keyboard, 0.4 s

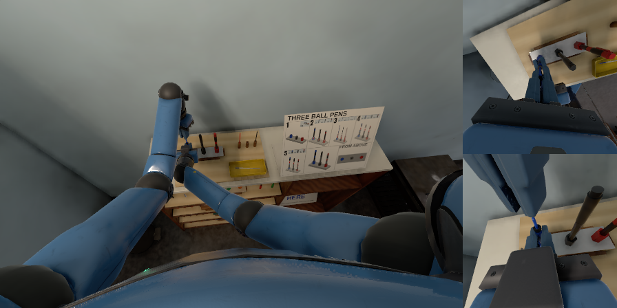R -201 773 517, -11 50 86, 99 0 12, 10. L -200 681 515, 0 100 0, 92 1 -40, 9. Base. Camera 859, 0 85 52, 100 0 0

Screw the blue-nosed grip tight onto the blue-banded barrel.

R> x10 L> f10 x9
